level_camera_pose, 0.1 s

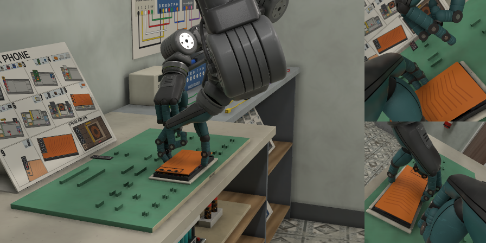R -11 347 1317, 13 99 -6, -39 0 -92, 0, tips 21 44 80, 17 48 124, 6 44 74, -10 40 67. L 4 383 1213, -2 100 -2, 93 2 -37, 72, tips 16 -2 124, 24 -90 125, 6 -90 126, -10 -42 58. Base. Camera 419, 0 24 97, 100 1 0
R497587579513599494461500408000t500500500i500500500m500500500r500500500 L501596553498600498593502463072t500500500i500500500m500500500r500500500 B500500500

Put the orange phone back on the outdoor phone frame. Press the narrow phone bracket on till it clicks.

L501597553498600498593502462058t499492500i500504501m500504499
